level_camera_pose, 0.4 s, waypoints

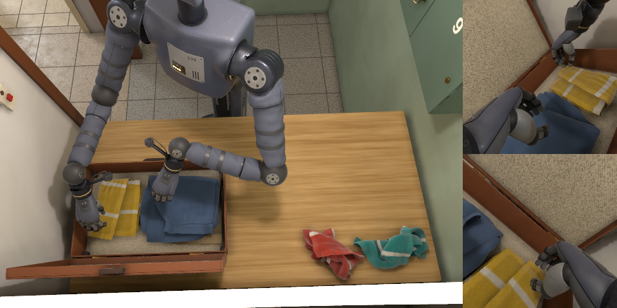R -495 1293 242, 4 100 -5, 15 -5 -99, 26, tips 15 26 125, 21 67 125, 4 68 125, -13 68 122, -28 70 109. L -280 1254 340, -18 98 2, 40 5 91, 27, tips 15 -26 124, 21 -68 125, 4 -68 125, -13 -68 122, -27 -69 109. Base. Camera 1402, -2 94 35, 100 2 0
R376823310504600495515495401026t500500500i500500500m500500500r500500500l500500500 L430814335482598502540505591027t500500500i500500500m500500500r500500500l500500500 B500500500

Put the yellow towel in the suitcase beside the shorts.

R376827309502600497513496401034t500496500i500504500m500504500r500504500l501504500 Li501499500
